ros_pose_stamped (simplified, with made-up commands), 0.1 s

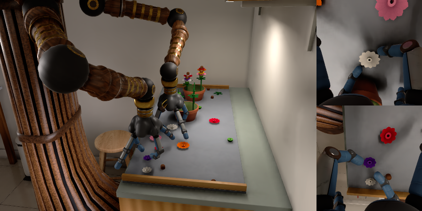R 429 -252 876, -1 0 -100, 78 -63 0, 44, tips 0 -32 163, 146 0 157, 0 32 163, -143 0 160. L 504 20 863, 4 3 -100, -85 -52 -4, 62, tips 0 41 172, 146 0 158, 0 -41 172, -146 0 157. Base. Camera 631 -1174 1511, -15 90 -41, 99 15 -3
right_pose: {position: {x: 0.4294, y: -0.2519, z: 0.8765}, orientation: {x: 0.903, y: 0.430, z: -0.003, w: 0.000}}
right_gripper: {position: 0.0439}
right_thumb: {thumb_x: 0.0000, thumb_y: -0.0318, thumb_z: 0.1632}
right_index: {index_x: 0.1456, index_y: -0.0001, index_z: 0.1575}
right_middle: {middle_x: -0.0004, middle_y: 0.0317, middle_z: 0.1631}
right_ring: {ring_x: -0.1434, ring_y: 0.0000, ring_z: 0.1599}
left_pose: {position: {x: 0.5039, y: 0.0205, z: 0.8627}, orientation: {x: -0.871, y: 0.491, z: -0.009, w: 0.020}}
left_gripper: {position: 0.0621}
left_thumb: {thumb_x: 0.0000, thumb_y: 0.0408, thumb_z: 0.1722}
left_index: {index_x: 0.1460, index_y: 0.0000, index_z: 0.1576}
left_middle: {middle_x: 0.0002, middle_y: -0.0409, middle_z: 0.1725}
left_ring: {ring_x: -0.1461, ring_y: 0.0000, ring_z: 0.1574}
base: {forward: 0.0000, left: 0.0000, turn_left: 0.000}

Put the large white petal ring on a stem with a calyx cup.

right_gripper: {position: 0.0441}
right_thumb: {thumb_x: 0.0000, thumb_y: -0.0317, thumb_z: 0.1632}
right_index: {index_x: 0.1457, index_y: -0.0001, index_z: 0.1574}
right_middle: {middle_x: -0.0004, middle_y: 0.0320, middle_z: 0.1623}
right_ring: {ring_x: -0.1461, ring_y: 0.0000, ring_z: 0.1574}
left_pose: {position: {x: 0.5036, y: 0.0202, z: 0.8601}, orientation: {x: -0.871, y: 0.490, z: -0.009, w: 0.020}}
left_gripper: {position: 0.0548}
left_thumb: {thumb_x: 0.0000, thumb_y: 0.0358, thumb_z: 0.1672}
left_index: {index_x: 0.1462, index_y: 0.0000, index_z: 0.1576}
left_middle: {middle_x: 0.0002, middle_y: -0.0359, middle_z: 0.1655}
left_ring: {ring_x: -0.1461, ring_y: 0.0000, ring_z: 0.1576}
base: {forward: 0.0000, left: -0.0001, turn_left: 0.000}
